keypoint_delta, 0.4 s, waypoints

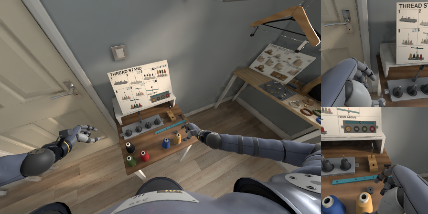R 141 634 303, -51 86 4, 7 0 100, 46, tips 15 5 124, 15 89 126, 6 44 74, -10 40 66, -21 39 60. L -319 495 233, 47 82 34, 59 -1 -81, 27, tips 15 -18 124, 15 -76 125, 6 -43 74, -10 -40 66, -21 -40 59. Base. Camera 766, 0 77 63, 100 0 0

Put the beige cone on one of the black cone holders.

R499501501500501504500501495t500505500i500498499m500500500r500500500l500500500 L501499501501502495496502502t500500500i500500500m500500500r500500500l499500499 B500500500
